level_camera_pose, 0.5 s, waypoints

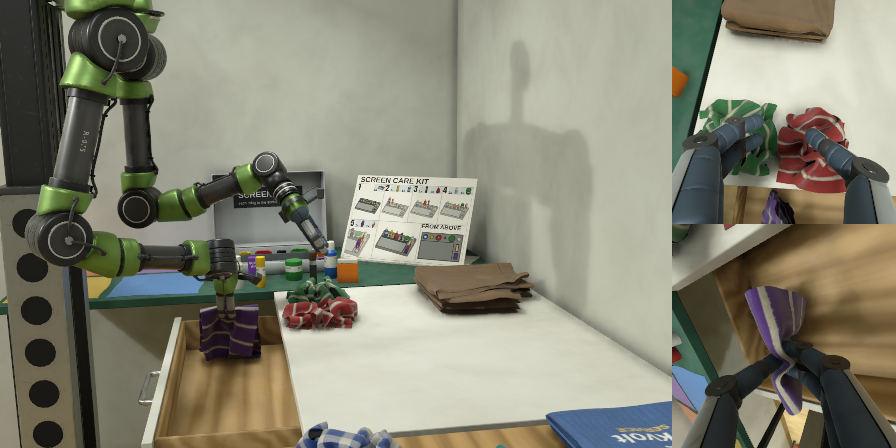R -271 502 1703, -5 89 45, 0 45 -89, 0, tips 0 -9 144, 12 4 147, -12 3 146. L -44 363 1779, 52 85 7, 14 0 -99, 45, tips 0 32 145, 12 -30 147, -12 -30 147. Base. Camera 1326, 0 17 99, 100 2 0
R432625676495589545500545411000t500500500i500500500m500500500 L489591695552585507514500401045t500500500i500500500m500500500 B500500500

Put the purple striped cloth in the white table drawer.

R435641655493578562501562421000t500529482i500474485m500477486
